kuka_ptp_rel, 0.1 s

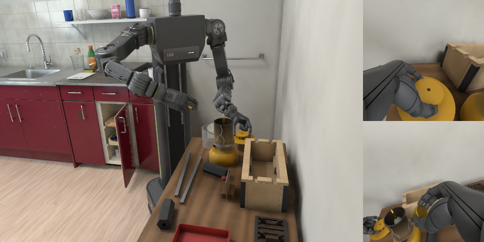R joints 74 41 -82 61 140 -53 -13, 619 -148 281, -34 71 -62, 90 43 0, 20, tips 13 25 104, 20 57 105, 5 58 105, -9 36 47, -18 35 43. L joints 0 13 -30 100 143 56 -59, 519 129 69, 64 -37 -68, -51 -86 -1, 33, tips 12 -9 105, 12 -72 105, 5 -37 53, -9 -35 47, -18 -35 43. Torso joints 815. Base. Camera 1563 -507 624, -88 30 -37, 34 94 -5

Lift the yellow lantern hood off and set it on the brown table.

R: PTP_REL {A1 0.00, A2 0.02, A3 -0.01, A4 0.05, A5 -0.01, A6 0.03, A7 0.02}
R: GRIP(5.1)
L: PTP_REL {A1 0.30, A2 -0.13, A3 -0.35, A4 -1.97, A5 -0.92, A6 -1.10, A7 1.58}
L: GRIP(18.6)
